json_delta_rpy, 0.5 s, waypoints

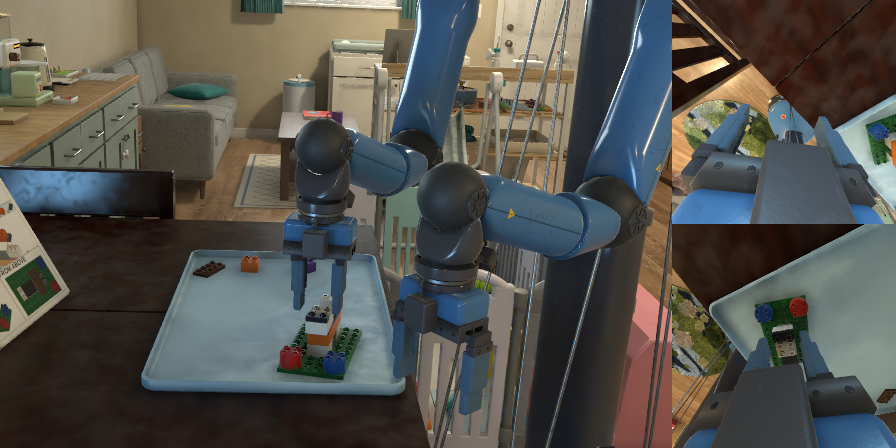R 499 -48 102, 0 1 -100, 63 -77 0, 44. L 536 218 100, 0 0 -100, 0 -100 0, 94. Base. Camera 1182 784 547, -62 -73 -29, -77 64 4

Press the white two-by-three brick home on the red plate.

{"right": {"position": {"x": -19.1, "y": -14.7, "z": -0.9}, "rotation": {"roll": -0.2, "pitch": 0.0, "yaw": 0.0}}, "left": {"position": {"x": -0.3, "y": -0.1, "z": 0.0}}, "base": {"forward": 0.2, "left": 0.1, "turn_left": 0.0}}
